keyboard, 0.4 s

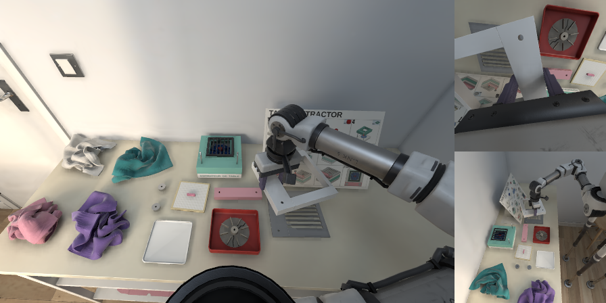R 131 496 353, 0 100 0, -96 0 -30, 50. Base. Head 2 46. Camera 678, 0 72 70, 100 0 0

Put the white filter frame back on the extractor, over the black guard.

> a75 r49 w24 q24 x10
